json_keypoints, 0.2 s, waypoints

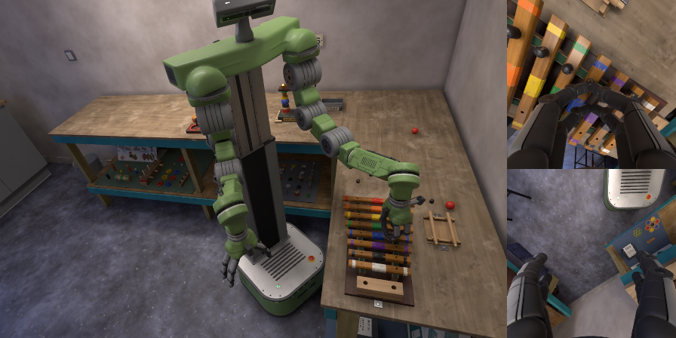R 386 -362 144, 0 0 -100, 0 100 0, 126, tips 18 -74 147, 18 74 147, -18 74 147, -18 -74 147. L 591 88 88, 1 0 -100, 92 -39 1, 0, tips 18 4 146, 18 -10 146, -18 -5 147, -18 6 147. Base. Camera 906 -571 955, -68 39 -62, 60 79 -15
{"right": {"points": [385.6, -362.1, 264.4, 385.6, -435.1, 144.4, 385.6, -289.0, 144.5], "thumb": [18.4, -73.8, 146.7], "index": [18.4, 73.6, 146.7], "middle": [-18.4, 73.6, 146.7], "ring": [-18.4, -73.6, 146.7]}, "left": {"points": [589.8, 87.4, 207.5, 600.6, 83.9, 87.6, 582.2, 91.8, 87.4], "thumb": [18.1, 4.1, 146.3], "index": [18.4, -10.1, 146.5], "middle": [-18.4, -5.5, 146.7], "ring": [-18.4, 6.1, 146.9]}, "base": [0.0, 0.0, 0.000]}

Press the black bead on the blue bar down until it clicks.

{"right": {"points": [387.2, -361.5, 264.4, 387.1, -434.6, 144.4, 387.1, -288.5, 144.4]}, "left": {"points": [575.5, 112.3, 218.9, 584.5, 108.1, 98.9, 565.6, 116.0, 98.9], "thumb": [18.1, -3.0, 143.5], "index": [18.4, 1.7, 142.5], "middle": [-18.4, 4.0, 142.2], "ring": [-18.4, -3.7, 142.4]}, "base": [0.0, 0.1, 0.001]}
